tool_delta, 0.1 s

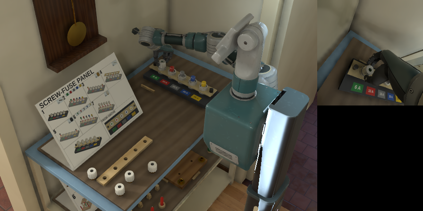R 15 1211 1650, 0 100 0, 72 0 69, 35, tips 14 22 124, 24 71 126, 6 72 125, -10 43 56, -22 41 51. Base. Camera 1309, 0 67 74, 100 0 0

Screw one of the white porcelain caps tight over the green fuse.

R499500499501500448503t501501500i499499500m501500500r500498508l500498506 B500500500
